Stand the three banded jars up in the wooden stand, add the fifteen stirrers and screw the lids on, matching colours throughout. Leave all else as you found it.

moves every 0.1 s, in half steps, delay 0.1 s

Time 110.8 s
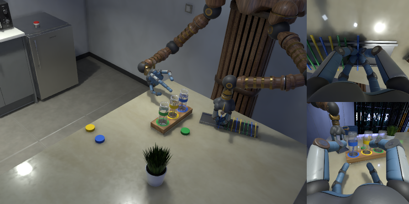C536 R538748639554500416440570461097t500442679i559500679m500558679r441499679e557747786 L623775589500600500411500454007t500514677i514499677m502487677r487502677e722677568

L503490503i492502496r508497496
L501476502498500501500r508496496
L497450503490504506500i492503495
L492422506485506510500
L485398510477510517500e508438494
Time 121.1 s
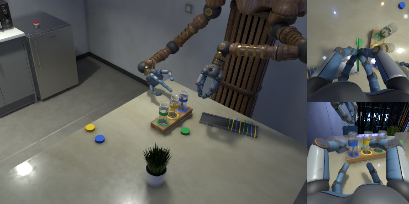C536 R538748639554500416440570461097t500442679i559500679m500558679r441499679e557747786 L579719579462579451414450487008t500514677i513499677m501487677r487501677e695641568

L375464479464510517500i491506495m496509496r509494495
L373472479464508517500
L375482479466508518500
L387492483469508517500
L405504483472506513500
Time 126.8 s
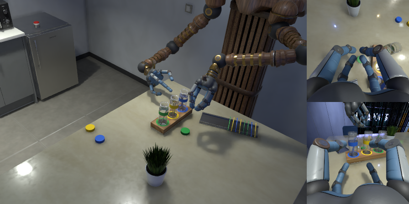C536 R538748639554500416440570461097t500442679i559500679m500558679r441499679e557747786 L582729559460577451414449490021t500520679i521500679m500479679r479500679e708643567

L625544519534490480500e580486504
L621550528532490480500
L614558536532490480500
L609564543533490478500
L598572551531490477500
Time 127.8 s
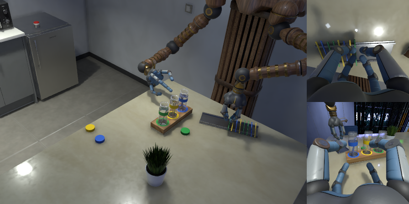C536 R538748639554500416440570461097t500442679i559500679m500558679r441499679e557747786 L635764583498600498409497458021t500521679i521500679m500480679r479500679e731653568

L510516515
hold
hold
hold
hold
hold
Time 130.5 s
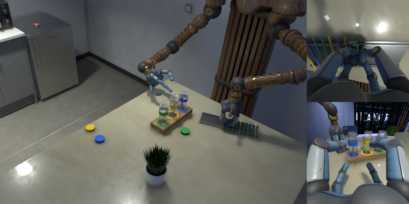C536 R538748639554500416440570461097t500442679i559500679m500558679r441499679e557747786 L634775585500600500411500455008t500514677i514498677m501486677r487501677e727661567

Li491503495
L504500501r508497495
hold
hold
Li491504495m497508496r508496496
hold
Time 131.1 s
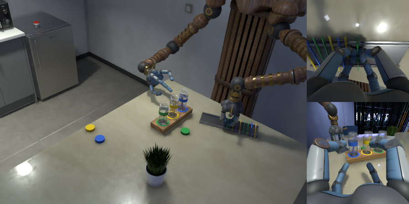C536 R538748639554500416440570461097t500442679i559500679m500558679r441499679e557747786 L634775585500600500411500455008t500514677i514498677m501486677r487501677e727661567

L503496503
L501488502i491505495
L498468501497500503500e498478499
L494444500492502506500e502458501
L485422500487506509500
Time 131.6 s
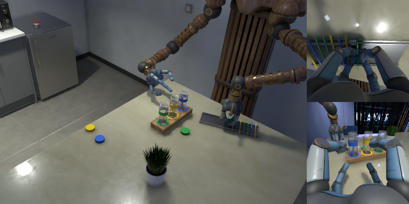C536 R538748639554500416440570461097t500442679i559500679m500558679r441499679e557747786 L633768585498600497411497455008t500514677i514499677m501486677r487501677e728656567

L473404499482508512500i491506495m496508495r509495495
L457396499479508515500
L441396497475510518500
L425402493473510518500
L414412490473510518500e447456498
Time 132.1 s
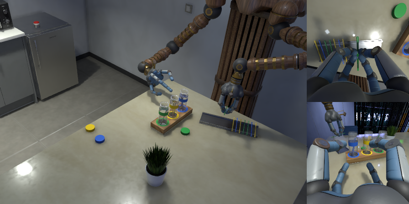C536 R538748639554500416440570461097t500442679i559500679m500558679r441499679e557747786 L621744583484597480409478464008t500514677i514499677m501486677r487501677e725641568

L404422489473510518500e432464499
L397430489473510518500e426474499
L393436488470510519500i491507495m495508496r509494495
L390444487470510519500
L388450487471508517500
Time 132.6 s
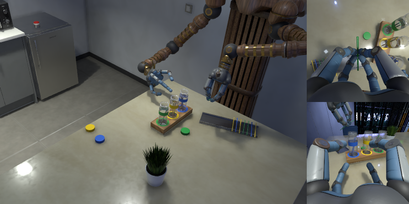C536 R538748639554500416440570461097t500442679i559500679m500558679r441499679e557747786 L593724579467584458412456482008t500514677i514499677m501486677r487501677e705633568

L386456486469508517500
L382462485469508517500
L382468485469508517500
L382476483469508517500
L380484483467506516500
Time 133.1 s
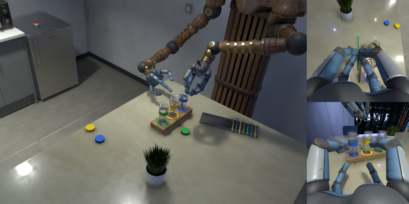C536 R538748639554500416440570461097t500442679i559500679m500558679r441499679e557747786 L556712574451562439420441504008t500514677i514499677m501486677r487501677e679635572

L388494485469506515500
L404504489474506514500
L428510489479504511500e434530524
L456512493486502507500e454526517
L481508495491502504500t501493496i491508495m494508495r508493495e475518510
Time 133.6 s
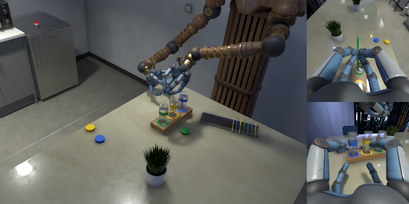C536 R538748639554500416440570461097t500442679i559500679m500558679r441499679e557747786 L531712570444543430426436520008t500514677i514499677m501486677r487501677e659642578

hold
L504502499
hold
hold
L504500501499500502500
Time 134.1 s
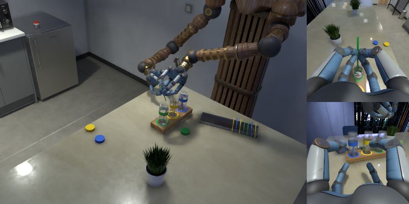C536 R538748639554500416440570461097t500442679i559500679m500558679r441499679e557747786 L531713570443541429426436522008t500514677i514499677m501486677r487500677e658643579

L502500501
L501504496
L498512493
L497526495502500501500
L500538500
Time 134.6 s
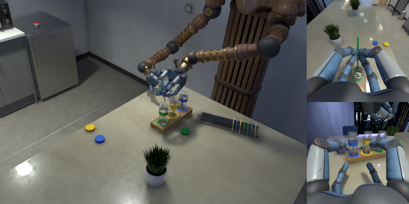C536 R538748639554500416440570461097t500442679i559500679m500558679r441499679e557747786 L530715569443541429427435522008t500514677i514499677m501486677r487500677e657646579

L508546508t501493496m493508496
L515546514t501495497i493504496m496506497r506496497
L515536512t500498499i498502499m498502499r502498499
L510522509t500501500i501500500m500500499r499500500
L507508504t500501500i501501500m500499500r499500500
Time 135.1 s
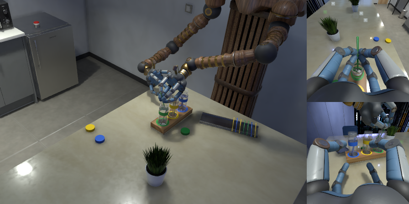C536 R538748639554500416440570461097t500442679i559500679m500558679r441499679e557747786 L531727571443541429427435522010t500515678i515498678m501485677r486501678e656653579

Lt500502500i502501500m500498500r498499500
Lt500502500i502501500m499497500r497499500
Lt500504500i504501500m499496500r496499500
hold
Lt500503500i503500500r497500500
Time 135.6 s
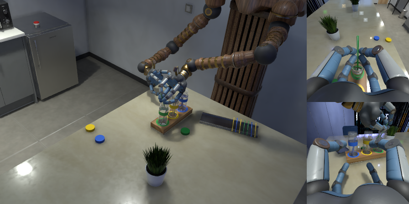C536 R538748639554500416440570461097t500442679i559500679m500558679r441499679e557747786 L531727571443541429427435522018t500519678i519499678m500481677r482500677e656653579

Lt500503501i503500501m500498501r497500501
L504498499m500498501r497500501
Lt500502501i502501501m500498501
Lr498500501
Lm500498501
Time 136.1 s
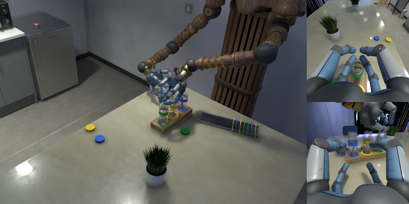C536 R538748639554500416440570461097t500442679i559500679m500558679r441499679e557747786 L531727571443541429427435521023t500522679i521500678m500479678r479500678e657653579

Li501500500
hold
hold
L508490500
L515484498502500501500t500498500i498500500m500502500r502500500
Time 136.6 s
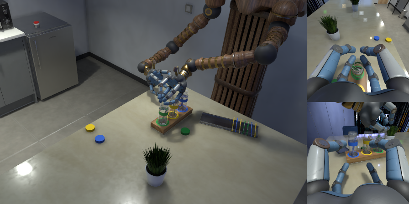C536 R538748639554500416440570461097t500442679i559500679m500558679r441499679e557747786 L532727571443541429427435522025t500522679i522500678m500477679r478500679e657653578

L532478488507498498500t500497499i497500499m500504499r504500499
L550478476512498495500t500498500i499500500m500502500r502500500
L574482462519498491500t500498499i497500499m500503499r503500499
L595490453526496488500t500495498i493500497m500507497r507500497
L611500455528494487500t500501501i500500501m500500501r499500501
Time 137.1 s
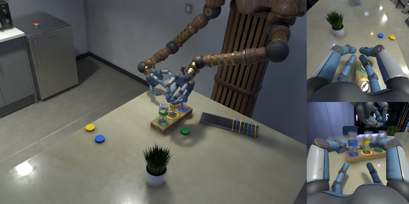C536 R538748639554500416440570461097t500442679i559500679m500558679r441499679e557747786 L547723564447554435423438511016t500518678i518500677m500482677r482500678e674644572

L619510463531494485500t500502501r497500501e608462477
L624516477531494485500e604464484
L626520486531494485500
L625528496529494483500
L624532502529492483500
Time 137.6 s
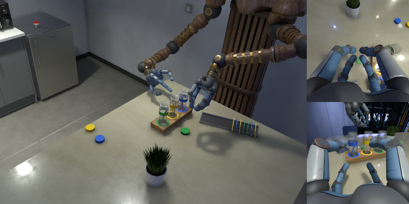C536 R538748639554500416440570461097t500442679i559500679m500558679r441499679e557747786 L581729558459576450415448491020t500520679i520500679m500481679r480500679e703635568

L622536507529492483500
L621538513529492483500
L616544522530492481500
L613550528530492481500
L607556534530490481500e546506506
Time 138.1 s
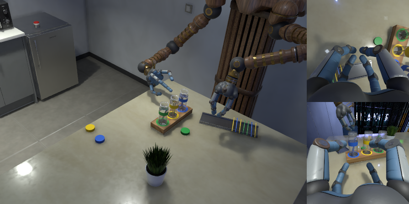C536 R538748639554500416440570461097t500442679i559500679m500558679r441499679e557747786 L616742564477593472409469471020t500520679i520500679m500481679r479500679e725633569

L601562541528490480500
L590568551528492479500
L580574556528492479500
L564570554524492481500
L547562550519492484500e492536492
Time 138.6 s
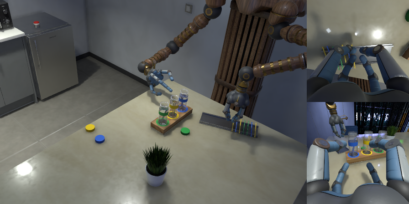C536 R538748639554500416440570461097t500442679i559500679m500558679r441499679e557747786 L638761578495600494409493460020t500520679i520500679m500481679r479500679e733641570

L529546539513494489500e481528493
L518528525508496492500
L509512513
L503504505502500499500
L501500502
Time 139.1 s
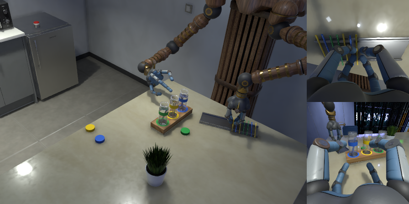C536 R538748639554500416440570461097t500442679i559500679m500558679r441499679e557747786 L641767583500600500410500457020t500520679i520500679m500481679r479500679e731645569

hold
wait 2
L499498502
L499498504
hold
hold
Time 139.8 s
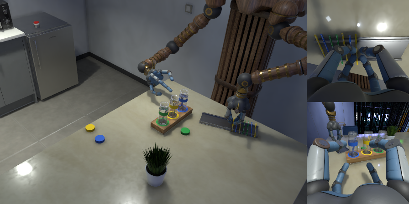C536 R538748639554500416440570461097t500442679i559500679m500558679r441499679e557747786 L641767583500600500410500457020t500520679i520500679m500481679r479500679e731645569

L501500502
hold
L502506501500498500500
L504516501500496500500
L506524502498494499500
L504526499
L495520503500498500500
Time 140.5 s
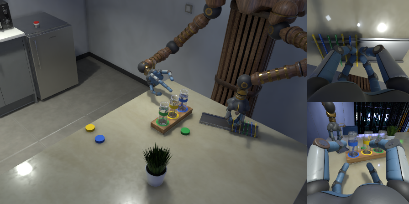C536 R538748639554500416440570461097t500442679i559500679m500558679r441499679e557747786 L641772583500600500411500454020t500520679i520500679m500481679r479500679e730649568

L483508508
L485504509
L497506503
L506508500t500495500i495500500m500505500r505500500
L506508500
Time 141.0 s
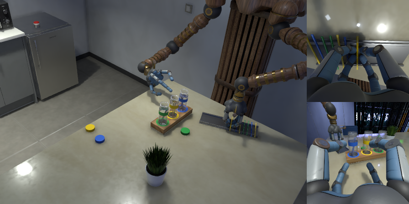C536 R538748639554500416440570461097t500442679i559500679m500558679r441499679e557747786 L639774584500600500411500454018t500519679i519500679m500481679r480500679e728651567

L504506501r505500500
Lt500498498i495500497m500506497r504500497
Lt500495496i490499494m500510494r508500495
Lt500493496i488499493m500513493r510499494
Lt500493496i489501494r509499495
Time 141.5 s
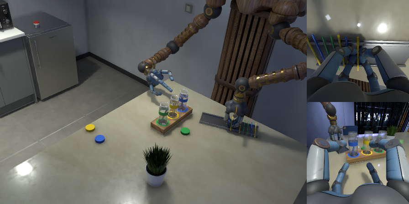C536 R538748639554500416440570461097t500442679i559500679m500558679r441499679e557747786 L639775584500600500411500454008t500515677i514499677m501487677r486502677e728652567

L502496501t500493497i490503495r509498495
L501488502
L499468504495502503500r509497496e498472501
L495442503490504506500i490504494m498510494
L484416504485506510500
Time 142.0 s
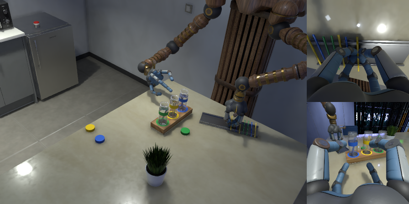C536 R538748639554500416440570461097t500442679i559500679m500558679r441499679e557747786 L638768583498600496411496455007t500514678i514499678m501487678r487502677e729646568

L471396507481508516500
L454388509476510519500
L440390509472512521500
L423400511470512521500t500493496i491505495m497509495r508496495e459448506
L411408510468510519500
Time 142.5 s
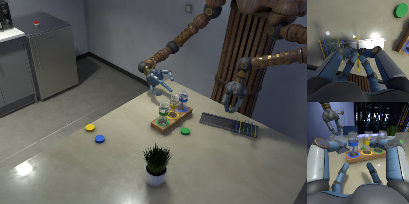C536 R538748639554500416440570461097t500442679i559500679m500558679r441499679e557747786 L627742584482596477410474466007t500514678i514499677m501487677r487502677e728629571

L398418510468512519500
L392426511468512520500
L387436512468510520500
L383442511468510519500i490506495r508495496
L382450510466510518500
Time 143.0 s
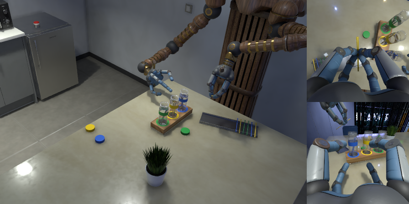C536 R538748639554500416440570461097t500442679i559500679m500558679r441499679e557747786 L597722586463580454414452486007t500514678i514499677m501487677r487502677e703624571

L379458512464508517500
L377466511464508517500
L375474511464508517500
L382486510467508516500i490507494m496509495r508495495
L396498510469506515500
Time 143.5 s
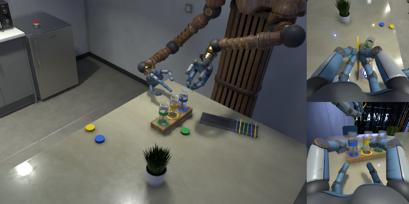C536 R538748639554500416440570461097t500442679i559500679m500558679r441499679e557747786 L559711588447553434423438512007t500514678i514500678m501487678r486501677e671628576

L422506506476504512500
L451512504483504508500e445526519
L477508500490502506500e468514512
L496504499
hold
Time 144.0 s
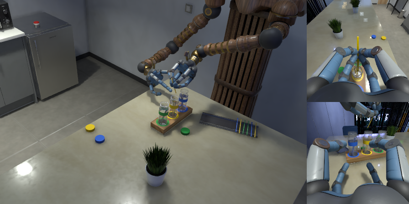C536 R538748639554500416440570461097t500442679i559500679m500558679r441499679e557747786 L545712589442541429427435522008t500514678i514500678m501487678r486501677e657633581

hold
Lt500492495m495509495
hold
hold
L504500499
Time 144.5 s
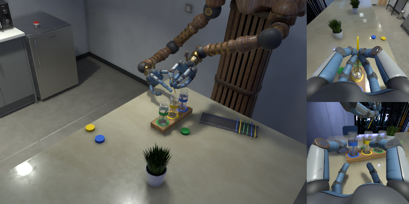C536 R538748639554500416440570461097t500442679i559500679m500558679r441499679e557747786 L545712588442540429427435522007t500514677i514500678m501487678r486501677e657634581

L507500498
hold
hold
hold
L499502498
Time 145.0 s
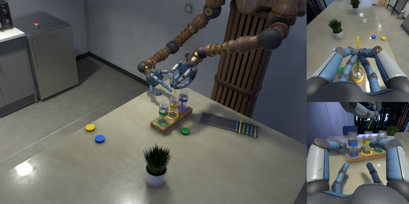C536 R538748639554500416440570461097t500442679i559500679m500558679r441499679e557747786 L546713588442540429427435522007t500514677i514500678m501487678r486501677e658634581

L496510493499502498500
L498526493
L503538497t501492496m494509495r508494496
L511546507
L515548514t500494497i492504496m496507497r506496497
